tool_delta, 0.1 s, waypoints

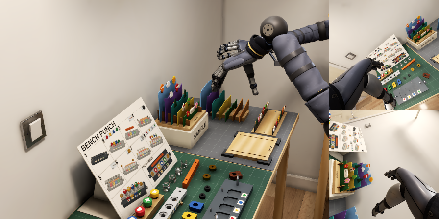R 254 612 1759, -72 63 30, -68 -56 -47, 96, tips 15 -12 123, 21 106 124, 4 106 125, -13 107 122, -28 104 102. L 194 498 1178, 0 100 0, 89 0 -45, 96, tips 15 12 123, 21 -106 124, 4 -106 125, -13 -107 122, -28 -104 102. Base. Camera 929, -2 43 90, 100 4 0

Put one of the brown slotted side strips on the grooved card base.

R513408518540521544500t500500500i500500500r500500500l500500500 L500500500 B500500500
